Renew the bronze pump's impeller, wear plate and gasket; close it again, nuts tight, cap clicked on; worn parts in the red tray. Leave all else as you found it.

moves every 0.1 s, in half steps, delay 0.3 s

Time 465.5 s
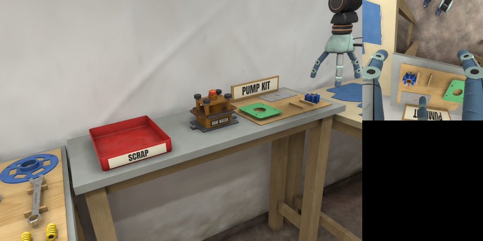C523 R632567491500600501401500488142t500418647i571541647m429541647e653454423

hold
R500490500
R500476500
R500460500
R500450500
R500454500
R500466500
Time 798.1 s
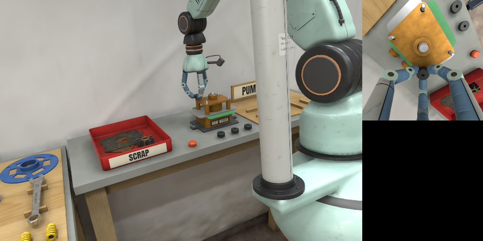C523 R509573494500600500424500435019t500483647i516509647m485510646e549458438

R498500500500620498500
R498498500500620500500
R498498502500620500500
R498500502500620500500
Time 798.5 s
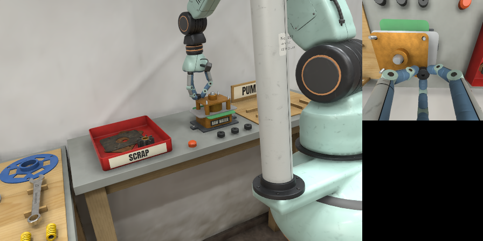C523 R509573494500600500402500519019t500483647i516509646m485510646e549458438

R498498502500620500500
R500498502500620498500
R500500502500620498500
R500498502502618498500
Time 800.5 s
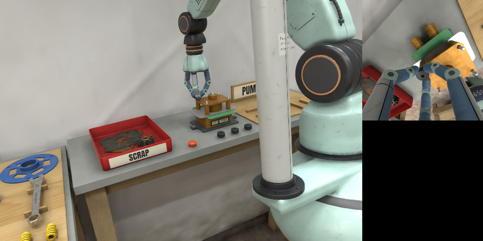C523 R509573494500600500572500431018t500483646i516501645m490516646e549458438

Rt501520489i473507488
R500500500500500500500
hold
R498500498
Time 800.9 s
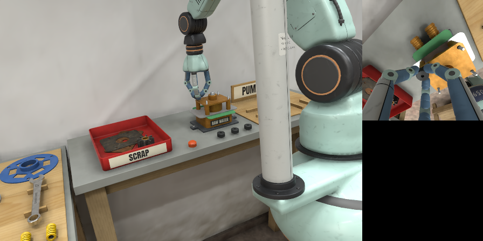C523 R509573494500600500573500431018t500484646i515502645m488515646e549458438

hold
Rt501516492i479502491m514475487
Rt500506497i493500497m506490496
Rt500499500i501500500m499500500
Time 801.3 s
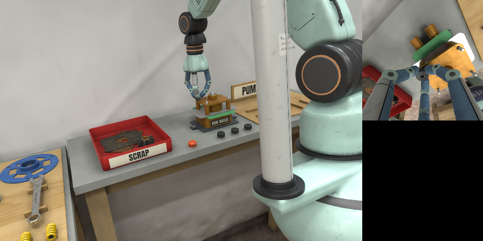C523 R509573495500600500573500432018t500484646i514505645m486514646e549458438

Rt500497500i502501500m497501500
R498500498t500496500i503503500m495501500
Rt500492500i506507500m491501500
Ri506509500m493499500
Rt500496500m495498500
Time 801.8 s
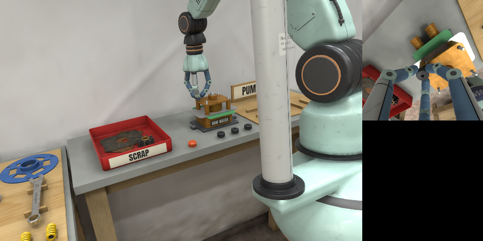C523 R509573494500600500573500431023t500481647i518505646m485516647e549458438

Ri502503501m498497500
Ri500500501
R500498500
R500480500
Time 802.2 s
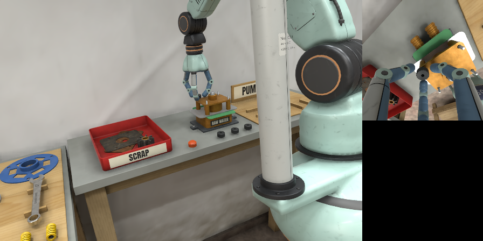C523 R509573494500600500573500431037t500474647i523513646m478515647e549458438

R500460498500498500500
R503456492500482500500
R508462483500462500500
R513476471500438500500
R516490464500416500500
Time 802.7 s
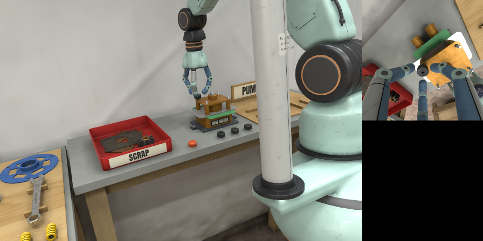C523 R509569494500600500573500432036t500474647i523513647m477513647e550456436

R519500460500406500500
R521500458500404500500
R521500456500400500500
R521500456500400500500
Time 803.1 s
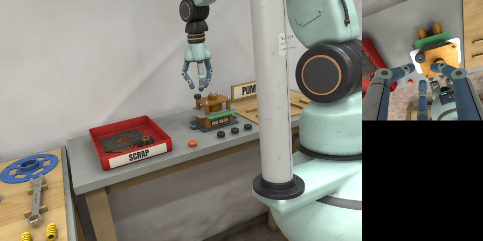C523 R511563488500600500595500470036t500474647i523513647m477513647e554452430

R519500456498400500500
R519500456498400500500
R521500456498400500500
R521500458500400502500
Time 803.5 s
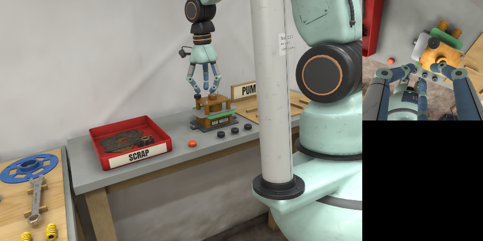C523 R516563479500600501591500542036t500474647i523513647m477513647e558449423

R521506458500400502500
R519516458498404500500
R516538462498414500500
R514562467500426500500
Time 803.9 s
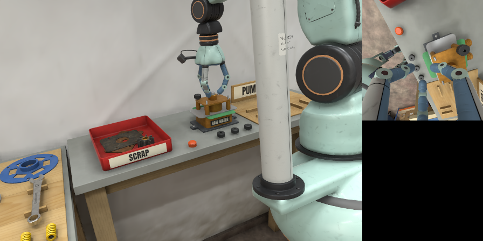C523 R520563469500600501537499593036t500474647i523513647m477513647e563446417

R510580479500450500500
R507584489500472500500
R503570494500488500500
R500548498500496500500
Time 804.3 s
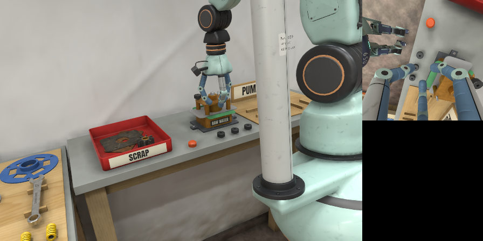C523 R524572461499600501473499596036t500474647i523513647m477513647e563446416

R500524500
hold
hold
hold
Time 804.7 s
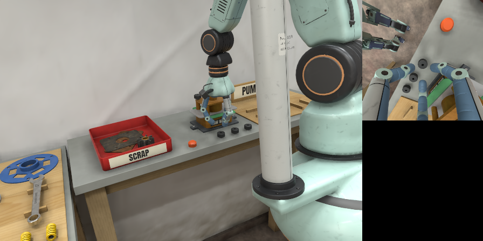C523 R525587459500600500460500592036t500474647i523513647m477513647e555450425

R500510500
R502522500498498500500
R502530502
R500532502500500500500
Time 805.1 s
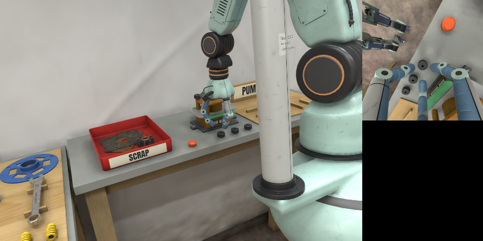C523 R525588459499600501461499592036t500474647i523513647m477513647e555450426

R498530500
R500524498
R500514500
hold
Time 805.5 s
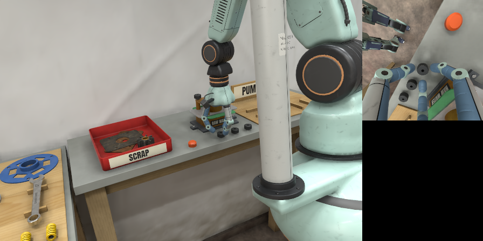C523 R525594460500600500460500592036t500474647i523513647m477513647e551453431

hold
hold
Rt500505500i495498500m504497500
hold
Rt500505500i495497500m504497500
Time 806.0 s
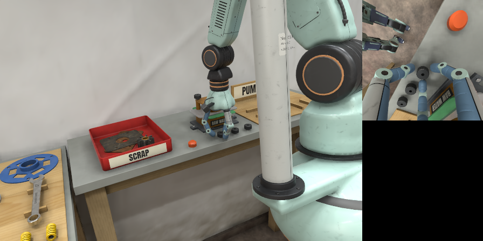C523 R525597460500600500460500592036t500474647i523513647m477513647e549455433

Rt500505500i495497500m505498500
Rt500505500i495497500m505498500
Rt500505500i495497500m505498500
Rt500503499i495497498m504497498
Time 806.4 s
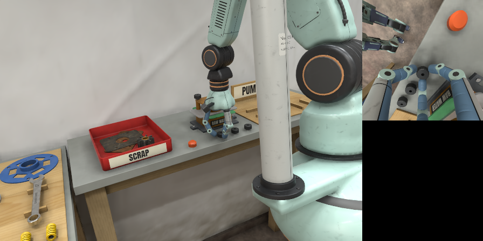C523 R525597460500600500460500592026t500479647i518511647m481511647e549455433

Rt500510494i486492491m513492492
Rt500517491i477487485m522487486
Rt500519489i476486483m524487484
R500488500i477487485m523487485
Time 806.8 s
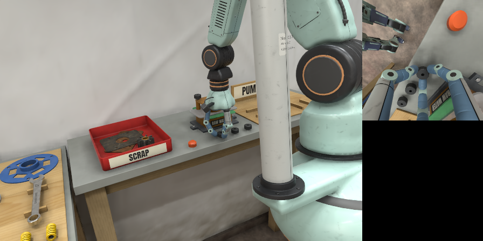C523 R525597460500600500460500592022t500482647i516509648m483510647e550455433

R500468500
R500440500500498500500t500518491
R500416502500494500500
R502404504500484500500
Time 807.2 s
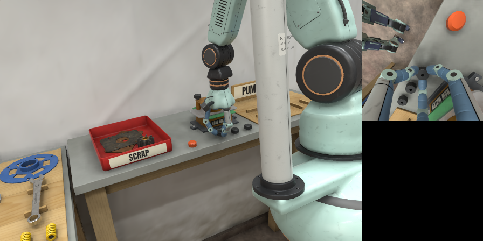C523 R525595460500600500460500592019t500483646i515509646m484509646e550455432

R505404511500470500500
R508416517498450500500
R509432523498430500500
R509452529500416500500
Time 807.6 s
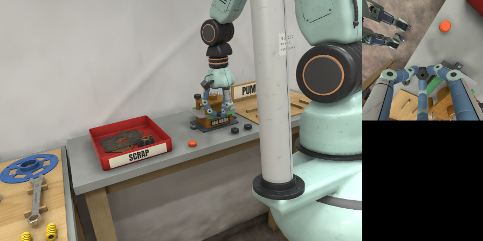C523 R525576460499600500452499588019t500483646i515509646m484509646e560447420

R511474531500406500500
R512488534500402500500
R512496536500400500500
R514500534500398500500
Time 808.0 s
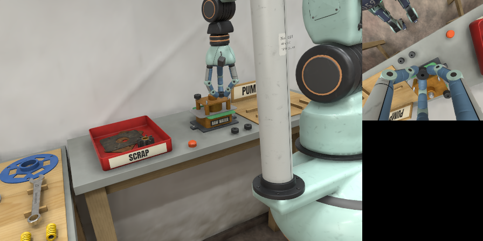C523 R527563466499600500413499550019t500483646i515509646m484509646e567444412

R513502532500398500500
R512500534502398500500
R512500534502398500500
R514500534500398500500
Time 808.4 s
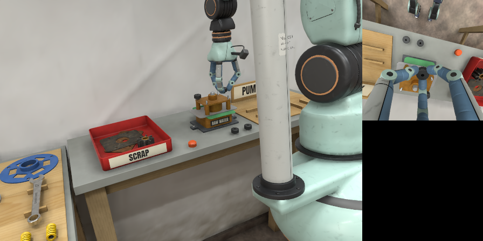C523 R530562473500600499403500478019t500483646i515509646m484509646e566445415

R514500534500398502500
R513500532500402502500
R511500529502404500500
R509506525502420500500
